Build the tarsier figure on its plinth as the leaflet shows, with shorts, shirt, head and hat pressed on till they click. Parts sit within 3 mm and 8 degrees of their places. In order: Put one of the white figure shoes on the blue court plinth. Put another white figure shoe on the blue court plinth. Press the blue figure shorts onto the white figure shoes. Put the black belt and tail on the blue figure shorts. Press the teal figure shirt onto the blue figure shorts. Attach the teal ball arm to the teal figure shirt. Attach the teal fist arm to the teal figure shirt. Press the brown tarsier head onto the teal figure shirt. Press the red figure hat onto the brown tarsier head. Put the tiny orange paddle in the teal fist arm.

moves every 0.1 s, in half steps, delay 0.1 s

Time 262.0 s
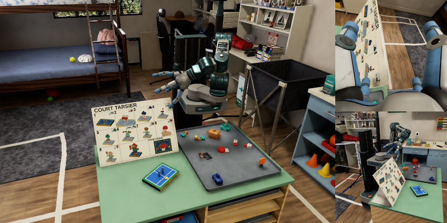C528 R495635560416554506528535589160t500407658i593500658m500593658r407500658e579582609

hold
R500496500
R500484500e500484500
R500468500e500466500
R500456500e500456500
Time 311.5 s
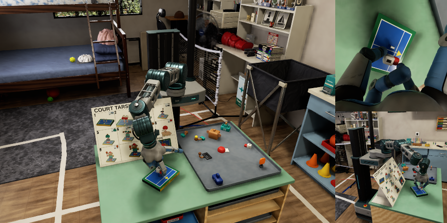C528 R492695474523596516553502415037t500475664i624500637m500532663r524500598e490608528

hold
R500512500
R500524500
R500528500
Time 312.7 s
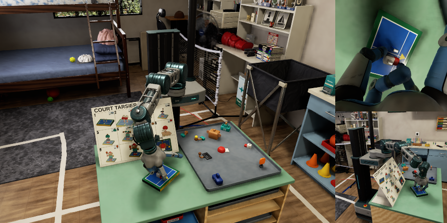C528 R492702474523596516553502415039t500475664i624500637m500532663r524500598e490613527

hold
Rt500495499
Rt500495499
Rt500495499m500499500
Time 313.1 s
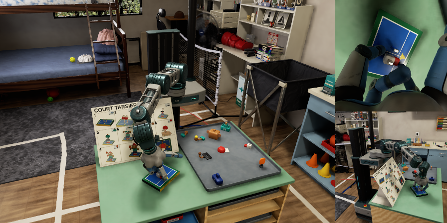C528 R491703474523596516553502415049t500468662i624500637m500536663r524500598e490613527

Rt500492500m500497500
Rt500491500
Rt500490500m500499500
Rt500490500
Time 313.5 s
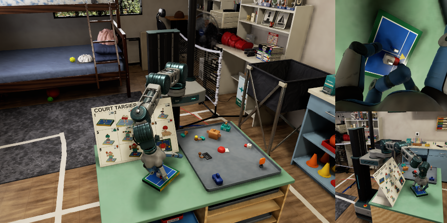C528 R492703474523596516553502415057t500458662i624500637m500534663r524500598e490613527

hold
hold
R500478500
R500456500
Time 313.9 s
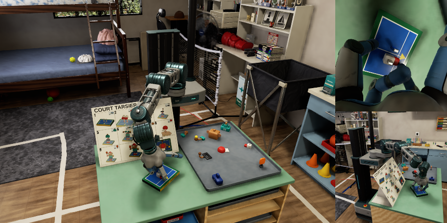C528 R492701474523596516553502415064t500452662i624500637m500534663r524500598e490612528

R500438500500498500500t500506498m500503499
R500432500t500507498
R500438500t500507498m500503499
R498452502t500506497m500503499
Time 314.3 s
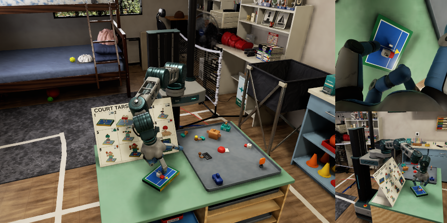C528 R492687474522596516554501416060t500458660i624500637m500537662r524500598e488605529

R499472504m500503499
Rt500503498m500503499
Rm500503499
Rt500501500
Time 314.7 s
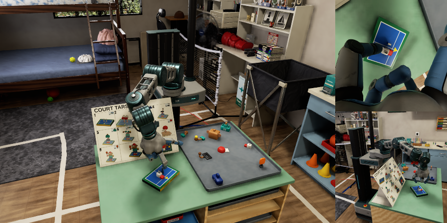C528 R492684474523596516554502416058t500462658i624500637m500540661r524500598e486603529

Rm500500499
Rm500499499
Rt500490500i500500501m500506498r457500556
Rt500478500m500519498r378500557
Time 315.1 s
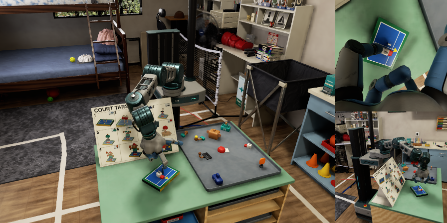C528 R492684474523596516554502416061t500461658i625500637m500541659r521500609e486603529

Rt500475501m500530498r364500537
Rt500466500m500536499r390500496
Rt500466500m500534500r443500476
Rr477500484
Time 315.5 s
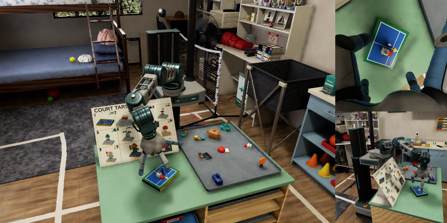C528 R492684474523596516554502416136t500422659i624500638m500578659r388500648e486603529

Rr489500491
Rt500494499m500508499r494500495
Rt500496499
R506496497496502500500t500511499m500490499
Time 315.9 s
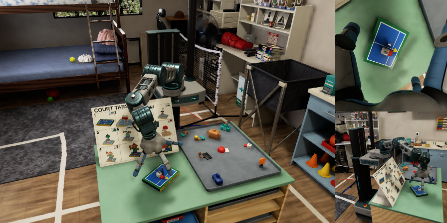C528 R492684474523596516554502416160t500408658i624500638m500592658r377500639e486603529

R515492504490502503500t500512500m500489500
R524486513489500507500t500511500m500489500e585454534
R525484519487500510500t500511499m500490499e580452540
R535488524479502511500t500511500m500490500
